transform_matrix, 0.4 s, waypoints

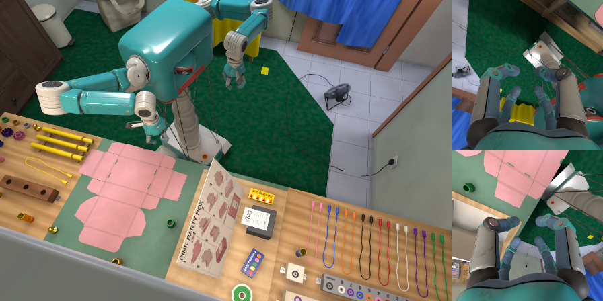R 263 -402 327, 0 0 -100, 0 100 0, 40, tips 0 -27 123, 27 0 123, 0 27 123, -27 0 123. L 384 -29 378, 0 0 -100, 0 -100 0, 39, tips 0 26 123, 26 0 123, 0 -26 123, -26 0 123. Base. Camera 787 -712 1253, -25 39 -88, 83 55 1
right matrix: -1.000 0.000 0.001 0.263 0.000 1.000 -0.001 -0.402 -0.001 -0.001 -1.000 0.327; gripper: 0.040; thumb: 0.000 -0.027 0.123; index: 0.027 0.000 0.123; middle: 0.000 0.027 0.123; ring: -0.027 0.000 0.123
left matrix: 1.000 0.000 0.001 0.384 0.000 -1.000 -0.001 -0.029 0.001 0.001 -1.000 0.378; gripper: 0.039; thumb: 0.000 0.026 0.123; index: 0.026 0.000 0.123; middle: 0.000 -0.026 0.123; ring: -0.026 0.000 0.123
base: 0.000 0.000 0.000

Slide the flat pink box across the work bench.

right matrix: -1.000 0.000 -0.001 0.263 0.000 1.000 0.000 -0.403 0.001 0.000 -1.000 0.326; thumb: 0.000 -0.026 0.123
left matrix: 1.000 0.000 0.000 0.385 0.000 -1.000 0.000 -0.030 0.000 0.000 -1.000 0.377; index: 0.027 0.000 0.123; middle: 0.000 -0.027 0.123; ring: -0.027 0.000 0.123
base: -0.004 0.006 -0.167
